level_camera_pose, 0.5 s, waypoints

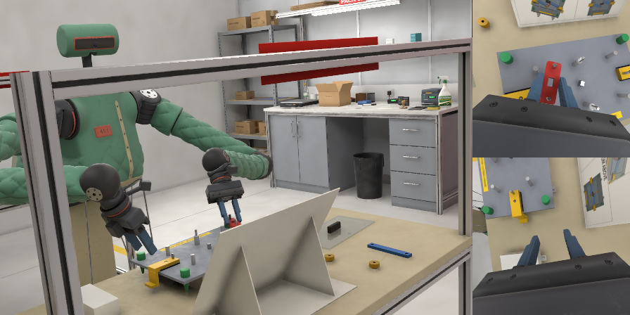R -261 433 1227, 31 88 35, 74 1 -67, 48. L -50 488 1568, 21 80 -56, -94 1 -34, 29. Base. Camera 616, -1 18 98, 100 8 0
R435608557531588535574501433048 L487622642521580444406501466029 B500500500

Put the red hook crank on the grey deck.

R435608557531588535574500433048 L469626630513580441403500478020
